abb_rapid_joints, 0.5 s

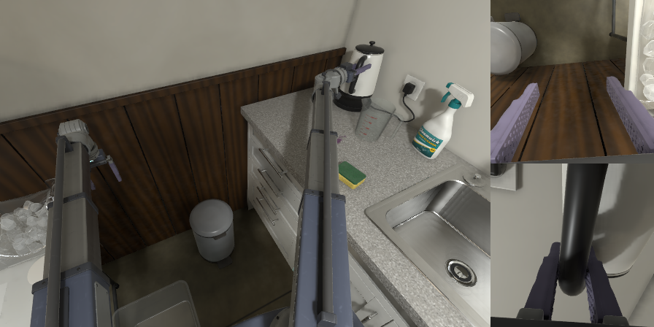R joints 39 209 226 -95 -45 89, 729 -932 1133, 11 -99 6, 99 11 -8, 24. L joints 0 158 184 0 -90 0, 794 169 882, 0 0 -100, 0 100 0, 80. Torso joints 631. Camera 36 -39 1584, 63 -31 -72, -44 -90 0
T_ROB_R: MoveAbsJ [38.9,209.1,225.7,-95.3,-44.7,89.1], vmax, fine, tool0;
T_ROB_R: g_MoveTo 24.4;
T_ROB_L: MoveAbsJ [0.1,158.1,184.3,0.0,-90.0,-0.1], vmax, fine, tool0;
T_ROB_L: g_MoveTo 80.0;
Set_torso [631.4];

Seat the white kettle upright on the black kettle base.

T_ROB_R: MoveAbsJ [38.9,208.1,224.7,-96.3,-44.9,91.0], vmax, fine, tool0;
T_ROB_R: g_MoveTo 0.1;
T_ROB_L: MoveAbsJ [0.1,157.8,184.0,0.0,-90.0,-0.1], vmax, fine, tool0;
